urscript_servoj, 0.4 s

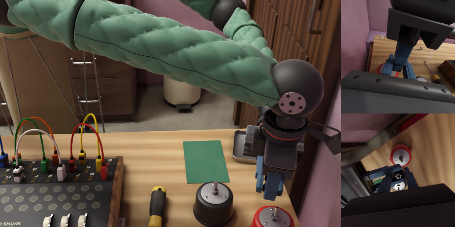R joints 92 2 -111 39 -73 78 -1, 1048 28 890, 0 -1 -100, 60 -80 0, 35. L joints 59 28 -63 73 -77 22 -45, 1047 28 884, 58 -77 -25, -80 -60 0, 25. Torso joints 641. Camera 1301 -409 1399, -63 51 -59, 63 78 -1
servoj([1.6098, 0.0343, -1.9397, 0.6851, -1.2676, 1.3662, -0.0243]) # right
rq_move(174) # right
servoj([1.0324, 0.4941, -1.1078, 1.2773, -1.3358, 0.3779, -0.7768]) # left
rq_move(198) # left
set_torso([0.641])

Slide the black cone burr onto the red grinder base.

servoj([1.6345, 0.0425, -1.9317, 0.7033, -1.2639, 1.3854, -0.0161]) # right
servoj([1.0328, 0.4948, -1.1084, 1.2780, -1.3365, 0.3775, -0.7760]) # left
rq_move(220) # left
